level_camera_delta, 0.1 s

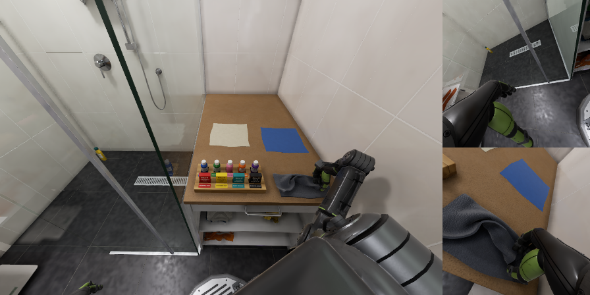R 442 571 384, 2 97 -23, 8 23 97, 33, tips 14 22 125, 21 71 125, 4 71 125, -13 71 121, -28 73 109. L -404 697 3, 7 99 -16, 45 -17 -88, 96, tips 15 12 123, 21 -106 124, 4 -106 125, -13 -107 122, -28 -104 102. Base. Head -27 42. Camera 1421, 0 67 74, 100 0 0

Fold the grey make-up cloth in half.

R500501506500500500501t500500500i500500500m500500500r500500500l500500500 B500500500 E499500
